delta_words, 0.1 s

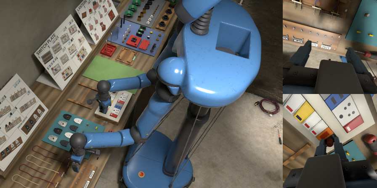R -71 1437 969, 0 100 -1, 66 -1 -75, 24. L -158 1382 599, 0 100 0, 28 0 96, 94. Base. Camera 1508, 9 79 61, 99 -11 0

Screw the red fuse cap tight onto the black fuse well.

R up 1 ccw 15 L right 0 B500500500
